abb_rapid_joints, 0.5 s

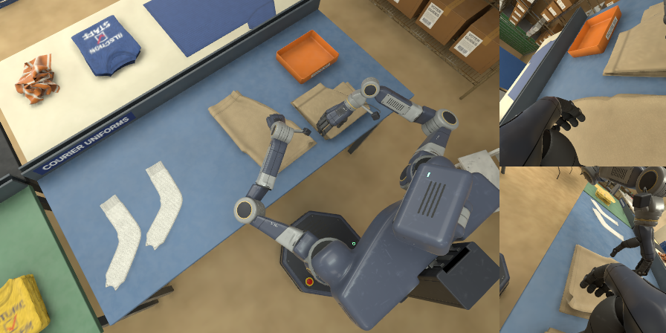R joints 67 77 -81 92 112 -78 -58, 447 -225 932, -1 7 -100, 17 98 7, 70, tips 15 4 125, 21 89 125, 4 89 125, -13 90 122, -28 92 108. L joints 13 72 -70 76 51 -69 21, 588 -35 922, 4 4 -100, -80 59 -1, 69, tips 15 -5 124, 21 -89 125, 4 -89 125, -12 -89 122, -27 -90 109. Torso joints 531. Base. Camera 209 383 2016, 27 -19 -94, -60 -80 -1
T_ROB_R: MoveAbsJ [66.7,76.7,-80.9,91.7,111.8,-77.7,-58.2], vmax, fine, tool0;
T_ROB_R: g_MoveTo 69.8;
T_ROB_R: Set_thumb [15.0,4.2,124.5];
T_ROB_R: Set_index [21.1,89.0,125.4];
T_ROB_R: Set_middle [4.0,89.1,125.3];
T_ROB_R: Set_ring [-12.5,89.7,121.9];
T_ROB_R: Set_little [-27.9,91.7,108.4];
T_ROB_L: MoveAbsJ [12.7,72.0,-70.3,75.8,51.1,-69.3,20.7], vmax, fine, tool0;
T_ROB_L: g_MoveTo 69.2;
T_ROB_L: Set_thumb [15.3,-4.8,124.0];
T_ROB_L: Set_index [20.9,-89.2,125.2];
T_ROB_L: Set_middle [3.8,-88.9,124.9];
T_ROB_L: Set_ring [-12.4,-89.4,121.9];
T_ROB_L: Set_little [-27.1,-90.4,108.8];
Set_torso [531.1];
Set_base [0.0,0.0,0.0];

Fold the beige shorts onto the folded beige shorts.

T_ROB_R: MoveAbsJ [64.3,79.0,-84.0,94.2,104.0,-65.4,-38.4], vmax, fine, tool0;
T_ROB_R: g_MoveTo 70.0;
T_ROB_R: Set_thumb [15.2,4.9,124.4];
T_ROB_R: Set_middle [4.1,89.1,125.3];
T_ROB_R: Set_ring [-12.5,89.2,121.9];
T_ROB_R: Set_little [-27.8,91.4,108.4];
T_ROB_L: MoveAbsJ [17.0,70.6,-69.2,75.7,50.3,-69.3,22.0], vmax, fine, tool0;
T_ROB_L: g_MoveTo 69.9;
T_ROB_L: Set_index [20.9,-88.8,125.0];
T_ROB_L: Set_middle [3.9,-89.1,124.9];
T_ROB_L: Set_ring [-12.4,-89.6,121.9];
T_ROB_L: Set_little [-27.3,-91.8,108.6];
